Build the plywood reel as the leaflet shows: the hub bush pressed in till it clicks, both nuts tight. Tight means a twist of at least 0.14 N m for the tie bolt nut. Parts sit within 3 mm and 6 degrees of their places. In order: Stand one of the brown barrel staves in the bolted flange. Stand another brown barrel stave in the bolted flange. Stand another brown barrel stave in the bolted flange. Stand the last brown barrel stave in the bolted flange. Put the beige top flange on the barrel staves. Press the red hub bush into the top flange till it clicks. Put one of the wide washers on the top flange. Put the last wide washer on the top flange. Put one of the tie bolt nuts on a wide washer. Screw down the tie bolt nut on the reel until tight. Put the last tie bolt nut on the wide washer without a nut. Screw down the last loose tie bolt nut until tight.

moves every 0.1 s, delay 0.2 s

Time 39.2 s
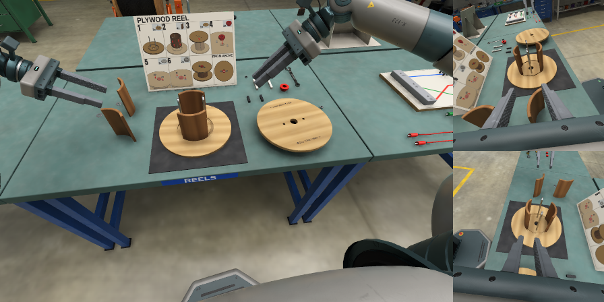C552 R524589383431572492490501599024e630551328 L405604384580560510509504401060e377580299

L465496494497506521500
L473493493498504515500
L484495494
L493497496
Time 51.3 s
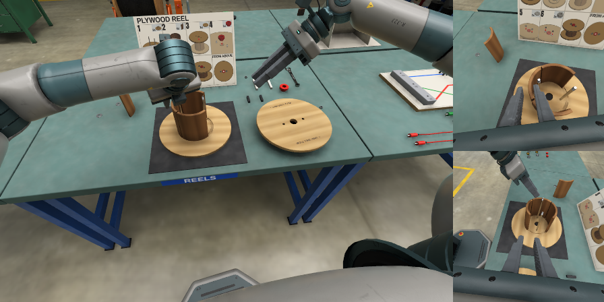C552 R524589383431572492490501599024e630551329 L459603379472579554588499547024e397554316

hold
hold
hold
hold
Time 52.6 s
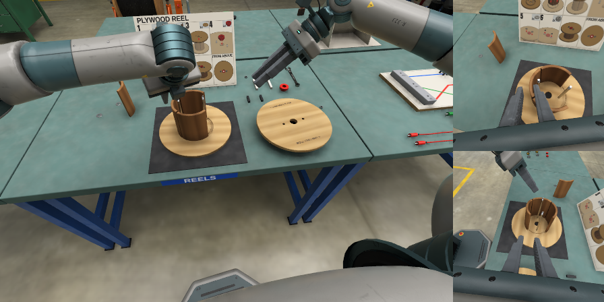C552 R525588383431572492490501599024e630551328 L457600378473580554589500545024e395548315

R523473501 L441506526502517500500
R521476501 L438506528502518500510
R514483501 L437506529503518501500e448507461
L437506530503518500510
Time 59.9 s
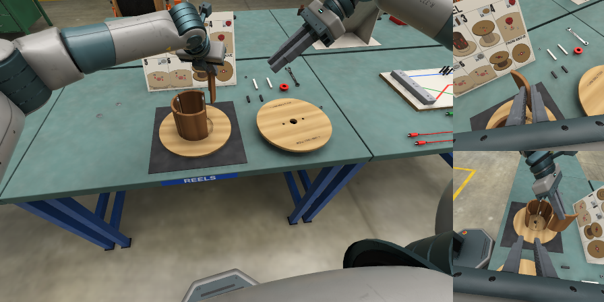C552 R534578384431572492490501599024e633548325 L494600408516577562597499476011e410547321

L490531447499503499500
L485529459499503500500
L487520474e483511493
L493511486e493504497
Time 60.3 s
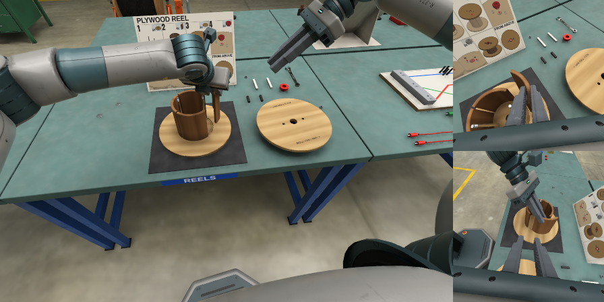C552 R534578385431572492490501599024e633548325 L494609392518577561596498473011e402553318

L497504493
hold
hold
hold
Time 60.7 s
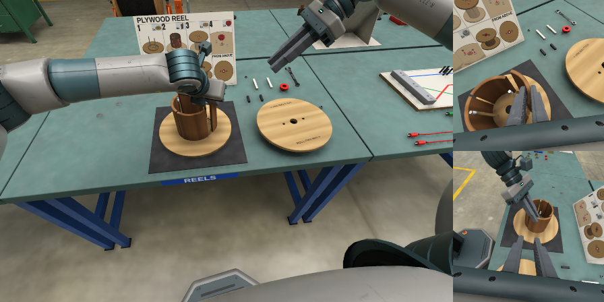C552 R534578385431572492490501599024e633548325 L492612388519578560596498472011e400554317

hold
hold
L499498499
hold
hold
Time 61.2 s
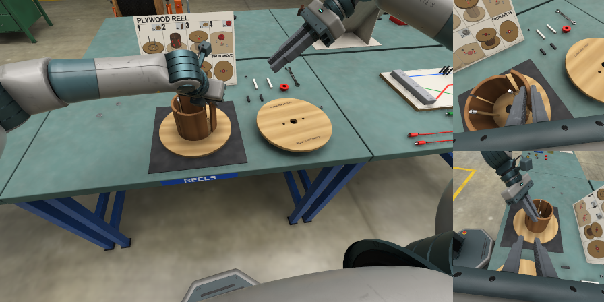C552 R534578385431572492490501599024e633548325 L492612388519578560596498472011e400554317

L494499499500499499500
L490501499
L487503499
L488504498
L491504498
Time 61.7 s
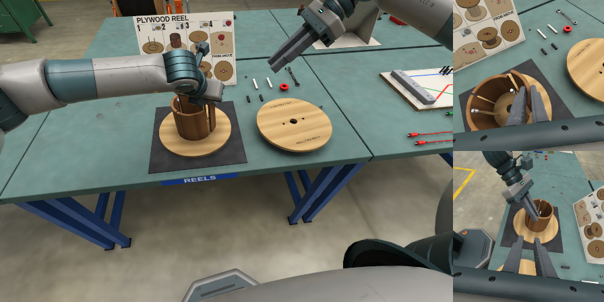C552 R534578385431572492490501599024e633548325 L490612388519578560596498473011e398554316

L495505498
L498505498
L499504499
L499503500
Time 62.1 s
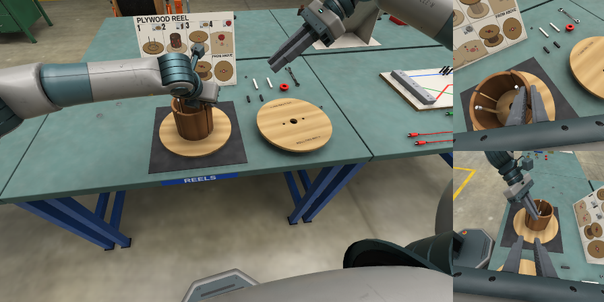C552 R534578385431572492490501599024e633548325 L488614388519578560596497473011e396556316

L499501502
L499500502
L500500502501500500500
L500501499503500500500
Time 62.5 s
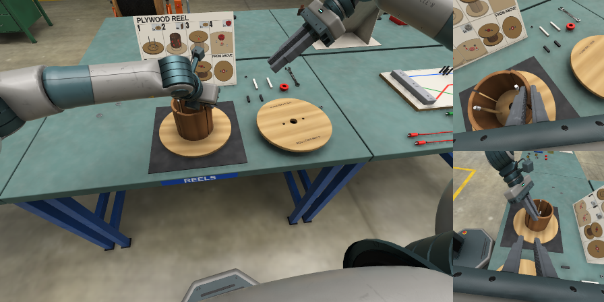C552 R534578385431572492490501599024e633548325 L488615389519578560596497473011e397556316

L500501496505500501500
L499501494
L499501494
L499501496
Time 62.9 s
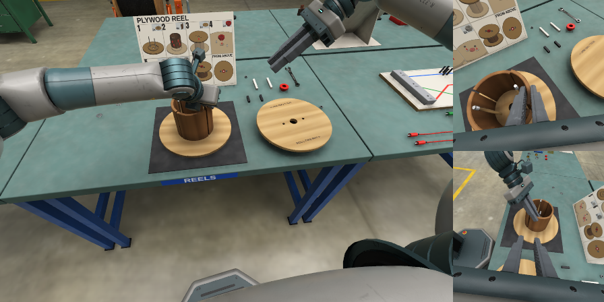C552 R534578385431572492490501599024e633548325 L488616388518576562596499473011e396558316

L499502498
hold
hold
hold
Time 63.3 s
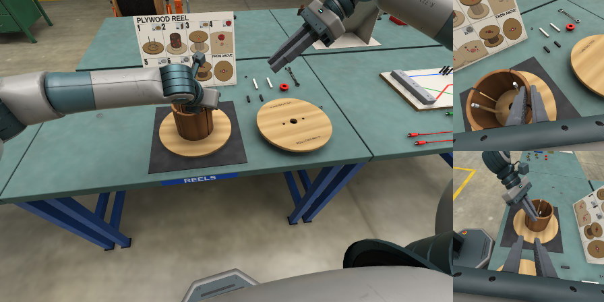C552 R534578385431572492490501599024e633548325 L488616388518575563596499473011e396558315

hold
L501498499500500500514
L502498499500500500513
hold
L500497499
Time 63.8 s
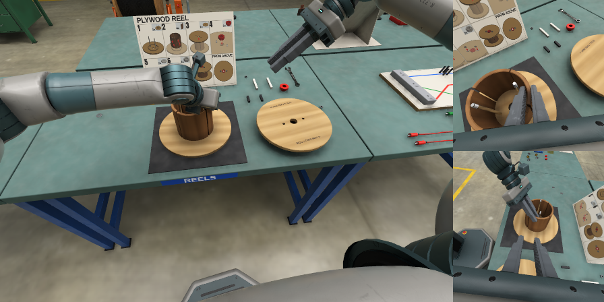C552 R534578385431572492490501599024e633548325 L489616388519576563596499473024e396558315

L499489494
L497478489e496484499
Re498499502 L495467484
L494462481
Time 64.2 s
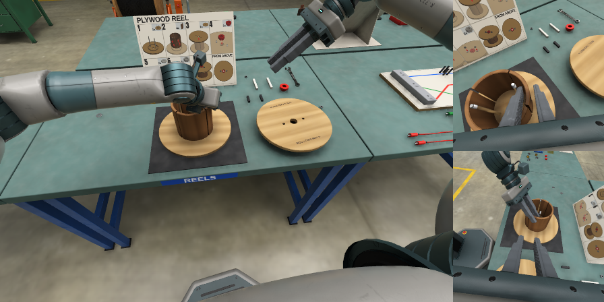C552 R534578385431572492490501599024e633548325 L489614387519575563596499473024e396557315

L494461481
L495464482
L496474487
hold
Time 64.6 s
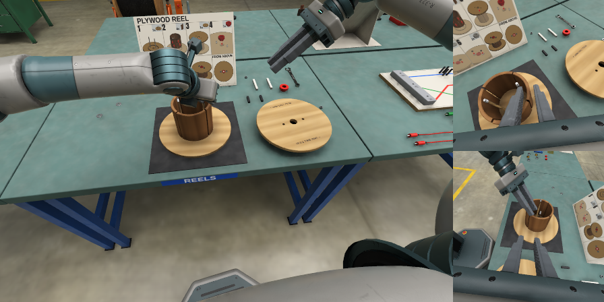C552 R534579385431572492490501599024e633548325 L487603382518575563596499473024e393549314

hold
hold
hold
R489500503497506503500 L494489496
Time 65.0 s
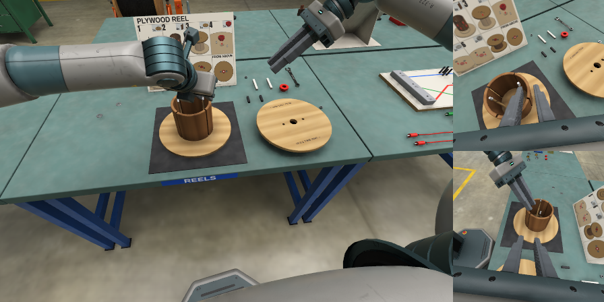C552 R534579385431572492490501599024e633548325 L487600380518575563596499473024e392547314

R480502508494512506500 L488478493
R473506510491517509500 L480462489
R472509509489520510500 L473452485
R475513506489521511500 L469444483e474466479
R480517502488521512500e509513491 L467440481e473463476
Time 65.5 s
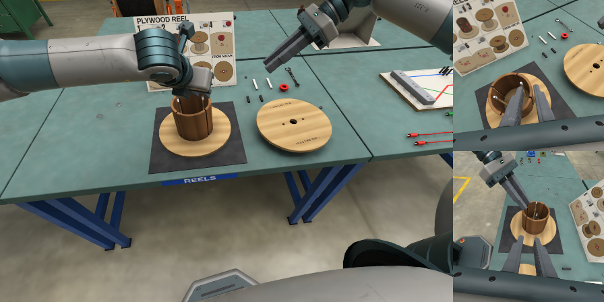C552 R529580387426567496501507600024e633550326 L483593378518575563596499473024e388542311

R485520500489521513500 L466438481e473464474
R489522498488521513500 L466437481e473465472
R492524496488521513500 L466437481e475466471
R494525495488521513500 L465438481
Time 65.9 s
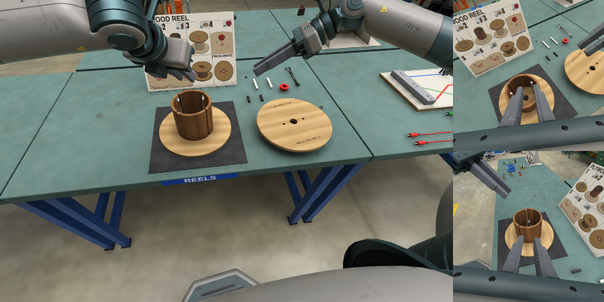C552 R523585389418557505521521595024e637554322 L473575373518575563596499473024e379530303

R497526493488521513500 L465438481
R500525493488521513500 L465438481
R503525492488520513500 L466438481
R505524492488520513500 L467440482
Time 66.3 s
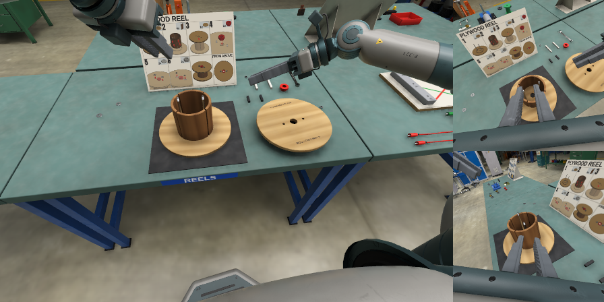C552 R521593388414547518538537585024e642558316 L463556368518575563596499473024e372520293

R508523491489520514500 L472448484
R510522490489520514500 L476458486
R513521489489520514500 L485472490e495488487
R515520488489520514505
